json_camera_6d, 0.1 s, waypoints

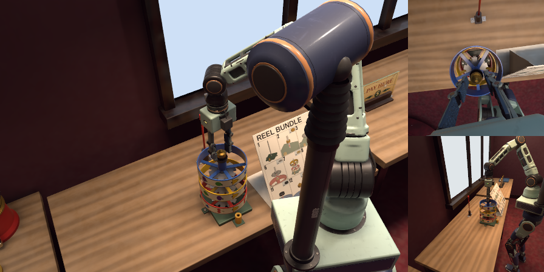R 55 48 1252, 8 73 68, 81 -45 38, 45. Base. Camera 1166, -7 -73 -68
{"arm": {"position": [0.055, 0.048, 1.252], "rotation": [-0.582, -0.520, 0.625, 0.809, -0.447, 0.381], "gripper": 0.045}, "base": [0.000, 0.000, 0.000]}

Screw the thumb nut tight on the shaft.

{"arm": {"position": [0.055, 0.048, 1.252], "rotation": [-0.585, -0.519, 0.624, 0.807, -0.450, 0.383], "gripper": 0.045}, "base": [0.000, 0.000, 0.000]}
